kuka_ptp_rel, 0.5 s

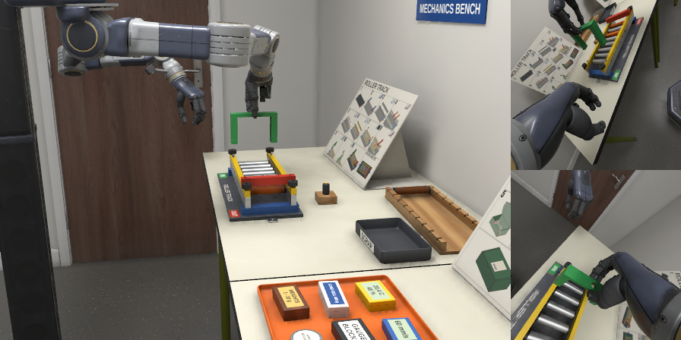R joints 21 86 -91 73 105 -55 -33, 530 30 215, 0 0 -100, 19 98 0, 19, tips 15 28 124, 24 62 125, 7 62 125, -11 42 56, -22 42 51. L joints 92 68 -95 105 91 -62 -41, 401 301 152, -1 0 -100, -64 77 0, 30, tips 15 -25 124, 24 -69 125, 7 -69 125, -10 -40 66, -22 -39 59. Torso joints 656. Base. Camera 16 -1517 511, 30 91 -28, 95 -32 -2

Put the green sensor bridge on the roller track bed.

R: PTP_REL {A1 -7.16, A2 -3.49, A3 -1.14, A4 -6.50, A5 -2.42, A6 3.05, A7 0.00}
R: GRIP(3.9)
L: PTP_REL {A1 0.03, A2 -0.02, A3 -0.06, A4 0.07, A5 -0.08, A6 0.04, A7 0.04}
L: GRIP(29.6)
